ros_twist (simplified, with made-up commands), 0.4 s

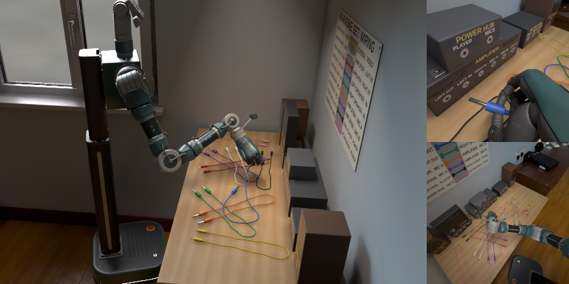R 586 -318 867, 51 3 -86, 6 -100 0, 1, tips 17 35 105, 19 58 108, 6 45 63, -10 42 56, -22 42 51. Base. Camera -11 -1751 1767, 23 86 -46, 97 -24 2

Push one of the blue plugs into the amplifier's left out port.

twist: {linear: {x: 0.113, y: 0.020, z: -0.114}, angular: {x: 0.00, y: 0.01, z: -0.83}}
gripper: {position: 0.000}
thumb: {thumb_x: 0.000, thumb_y: 0.000, thumb_z: 0.000}
index: {index_x: 0.000, index_y: 0.000, index_z: 0.000}
middle: {middle_x: 0.000, middle_y: 0.000, middle_z: 0.000}
ring: {ring_x: 0.000, ring_y: 0.000, ring_z: 0.000}
little: {little_x: 0.000, little_y: 0.000, little_z: 0.000}
cmd_vel: {linear: {x: 0.000, y: 0.000}, angular: {z: 0.000}}
